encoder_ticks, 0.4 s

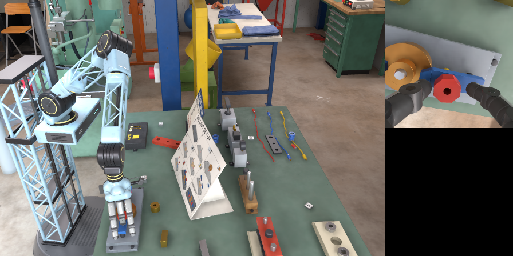R joints 11 48 -51 102 48 49 -16, 525 -502 96, 3 -6 -100, 38 -92 7, 48, tips 0 -37 176, 30 125 157, 0 35 179, -30 125 157. Torso joints 557. Base. Camera 961 -1431 1103, -13 84 -53, 99 14 -2
2174,2598,1472,3214,2594,2606,1867,48,0,-37,176,30,125,157,0,35,179,-30,125,157,557,0,0,2048

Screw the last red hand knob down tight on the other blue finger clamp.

2258,2547,1586,3213,2519,2568,1414,48,0,-37,176,30,124,157,0,35,179,-30,125,156,558,0,0,2048
